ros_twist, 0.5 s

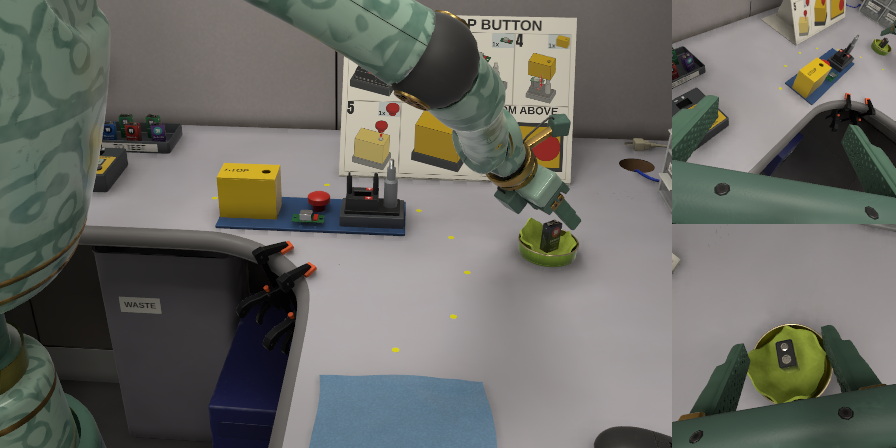R 367 -728 76, 39 -59 -71, -83 -55 1, 65. L 393 88 285, 44 -75 -49, -85 -52 4, 110. Base. Camera -666 -450 625, 87 4 -49, 5 -100 0

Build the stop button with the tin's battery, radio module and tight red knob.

right_twist: {linear: {x: 0.001, y: 0.002, z: -0.051}, angular: {x: 0.00, y: 0.00, z: 0.03}}
right_gripper: {position: 0.039}
left_twist: {linear: {x: 0.000, y: 0.000, z: 0.000}, angular: {x: 0.00, y: 0.00, z: 0.00}}
left_gripper: {position: 0.110}
cmd_vel: {linear: {x: 0.000, y: 0.000}, angular: {z: 0.000}}
